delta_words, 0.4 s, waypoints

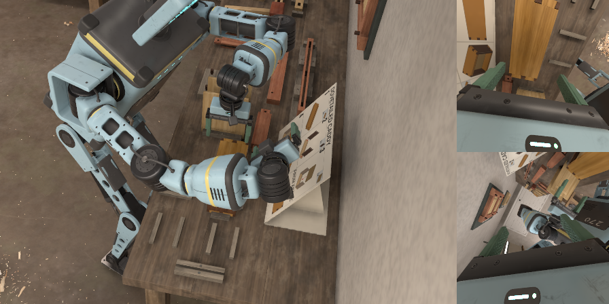R 193 988 1003, 11 30 95, -74 67 -12, 106. L 85 1171 1199, 0 100 -1, -99 0 17, 106. Base. Camera 1391, 5 72 69, 100 -7 0

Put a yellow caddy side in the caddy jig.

R right 0 L left 3 up 11 away 8 tipaway 0 B500500500
